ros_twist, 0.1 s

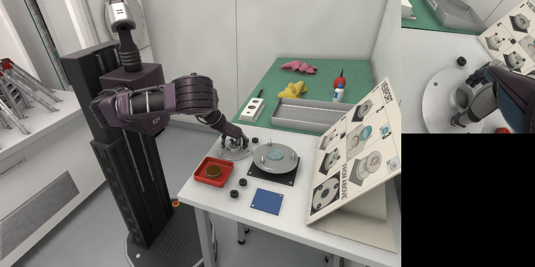R 369 98 880, 1 0 -100, 94 34 1, 67, tips 12 -1 105, 20 79 105, 5 79 105, -9 34 56, -18 32 50. Base. Camera 647 -600 1432, -43 72 -54, 88 46 -10

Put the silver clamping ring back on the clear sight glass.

twist: {linear: {x: 0.000, y: 0.003, z: -0.005}, angular: {x: 0.00, y: 0.00, z: 0.00}}
gripper: {position: 0.055}
thumb: {thumb_x: 0.000, thumb_y: 0.055, thumb_z: 0.000}
index: {index_x: 0.000, index_y: -0.061, index_z: 0.000}
middle: {middle_x: 0.000, middle_y: -0.059, middle_z: 0.000}
ring: {ring_x: 0.000, ring_y: 0.000, ring_z: 0.000}
little: {little_x: 0.000, little_y: 0.000, little_z: 0.000}
cmd_vel: {linear: {x: 0.000, y: 0.000}, angular: {z: 0.00}}
